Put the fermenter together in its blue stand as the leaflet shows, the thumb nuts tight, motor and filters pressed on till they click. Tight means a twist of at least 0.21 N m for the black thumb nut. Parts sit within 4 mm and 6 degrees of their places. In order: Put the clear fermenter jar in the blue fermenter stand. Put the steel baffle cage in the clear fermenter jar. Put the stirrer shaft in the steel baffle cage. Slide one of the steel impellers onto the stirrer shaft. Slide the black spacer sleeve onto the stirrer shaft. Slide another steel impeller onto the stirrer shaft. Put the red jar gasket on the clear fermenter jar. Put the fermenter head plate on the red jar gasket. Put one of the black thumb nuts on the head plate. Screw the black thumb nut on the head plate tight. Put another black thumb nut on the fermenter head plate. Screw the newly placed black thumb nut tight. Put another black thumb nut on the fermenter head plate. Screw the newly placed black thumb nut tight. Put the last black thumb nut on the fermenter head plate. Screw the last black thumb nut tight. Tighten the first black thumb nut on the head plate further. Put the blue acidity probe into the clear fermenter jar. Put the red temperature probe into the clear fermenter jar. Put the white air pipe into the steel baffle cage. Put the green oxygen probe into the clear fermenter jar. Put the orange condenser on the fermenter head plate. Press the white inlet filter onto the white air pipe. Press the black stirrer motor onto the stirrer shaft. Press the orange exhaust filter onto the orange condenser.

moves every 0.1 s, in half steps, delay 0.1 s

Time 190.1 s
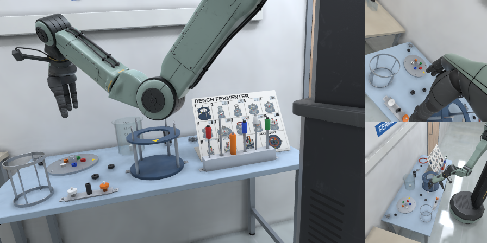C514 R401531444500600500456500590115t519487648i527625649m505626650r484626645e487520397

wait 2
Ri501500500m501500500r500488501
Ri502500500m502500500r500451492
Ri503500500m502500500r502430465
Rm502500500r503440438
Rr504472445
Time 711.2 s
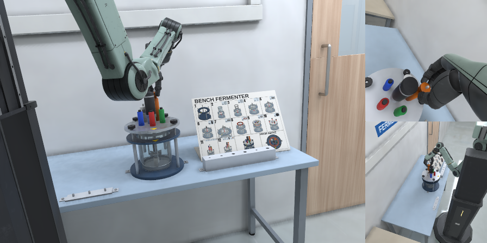C514 R470529503501600500434501575022t521536648i530577649m508577649r487551568e463510413

Rt501525492i498487496m500489496
Rt500509498i499496499m500496499
Rt501500500i500501500m500501500
Rt501500500
Rt500500499i500501500m500501500
Rt500500499i500501500m500501500
Rt500498500i500503500m500503500
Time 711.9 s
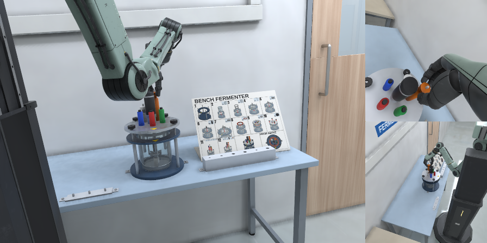C514 R470529503501600500434501575026t521533648i530579650m507579649r487551568e463510413

Rt500493500i500508500m500508500r500499503
Rt499488500i500511500m500511500r500498507
Rt499488500i500512500m500511500r500497508
Rt499489500i500511500m501511500r500498508
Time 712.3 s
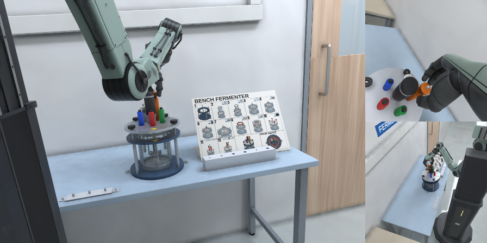C514 R470529503501600500434501575044t520524648i530588650m508588649r487550572e463510413

Rt500490500i500511500m501511500
Rt500492500r500500503
hold
Rr500500501
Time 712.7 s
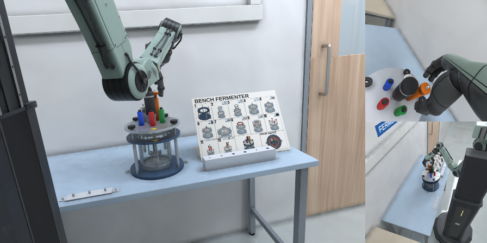C514 R470529503501600500434501575068t519513648i530600650m508600649r487548579e463510413

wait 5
R498496499
R498478499
R499458497
R495448481
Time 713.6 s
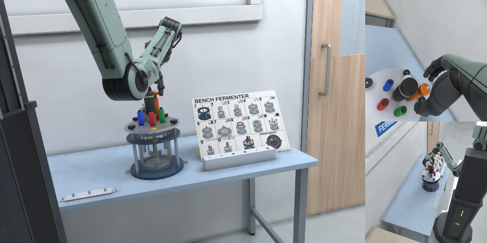C514 R469527502501600500434501575070t519512648i530601650m508601649r487548579e463510413

R487452458
R476478429
R469502409
R467514401
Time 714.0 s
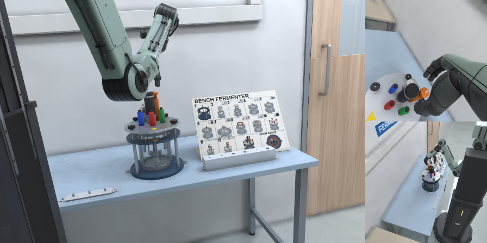C514 R467518494502600500434501575070t519512648i530601650m508601649r487548579e462511410

R468516399
R467518401
R466518402
R467516405
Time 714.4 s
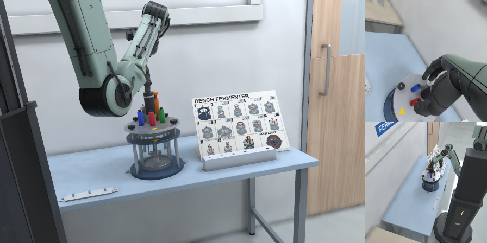C514 R460521472502600501434500575070t519512648i530601650m508601649r487548579e454517391

R470514411
R477512432
R486510453
R494506478
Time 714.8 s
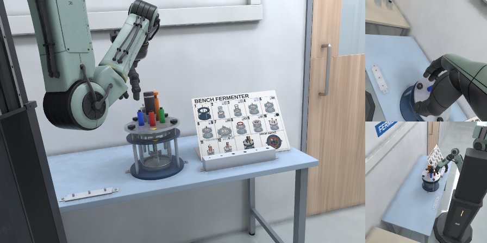C514 R453524453502600501434500575070t519512648i530601650m508601649r487548579e445518372

R499502495
R500502500500500500500
hold
hold
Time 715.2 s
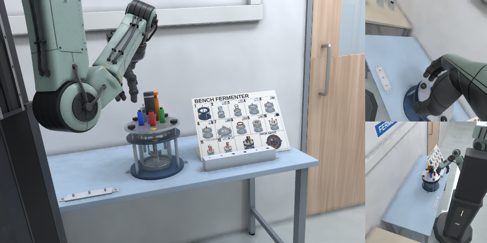C514 R453525450501600501434501575070t519512648i530601650m508601649r487548579e443517368

hold
hold
hold
hold
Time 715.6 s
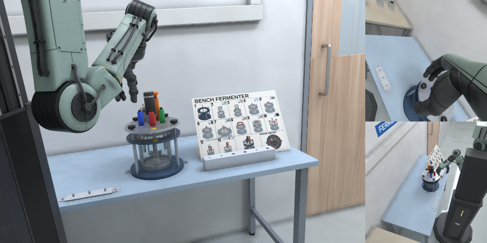C514 R453525450501600501434501575070t519512648i530601650m508601649r487548579e443517368

hold
hold
hold
hold
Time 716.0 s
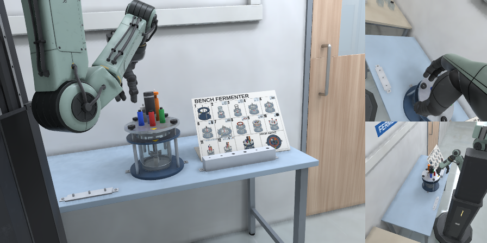C514 R453525450501600501434501575070t519512648i530601650m508601649r487548579e443517368

hold
hold
hold
hold
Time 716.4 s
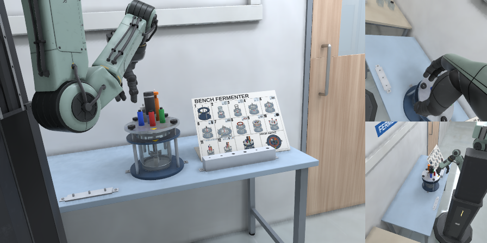C514 R453525450501600501434501575070t519512648i530601650m508601649r487548579e443517368

done
